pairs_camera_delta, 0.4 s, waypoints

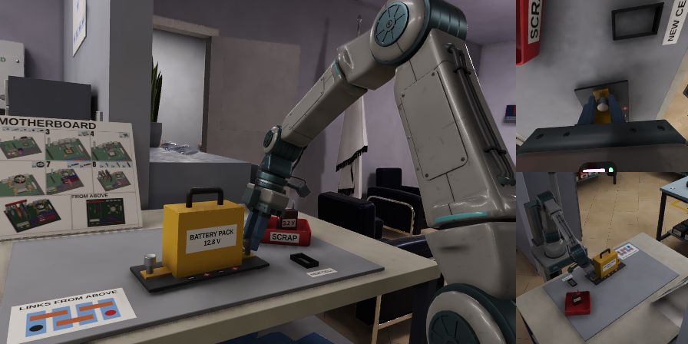R -17 151 757, -33 94 -5, 49 13 -86, 23. Base. Camera 289, 6 -99 -12

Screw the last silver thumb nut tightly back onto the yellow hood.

position x=+2 y=+1 z=-4 rotation rx=+0.1 ry=-0.2 rz=+0.1 grip=-1 | base forward=+0 left=+0 turn_left=+0.1
